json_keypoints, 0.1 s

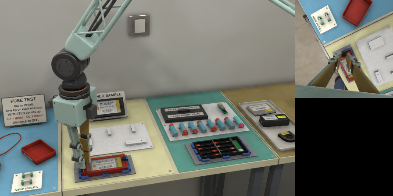R 324 -823 48, 0 0 -100, -98 -18 0, 23. Base. Camera 994 -158 768, -75 -47 -48, -53 85 -1
{"arm": {"points": [323.6, -823.3, 168.4, 344.5, -819.0, 48.5, 302.7, -826.7, 48.4]}, "base": [0.0, 0.0, 0.000]}

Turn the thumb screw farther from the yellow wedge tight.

{"arm": {"points": [323.6, -823.3, 168.4, 338.1, -820.2, 48.4, 309.2, -825.5, 48.4]}, "base": [0.1, 0.0, 0.000]}
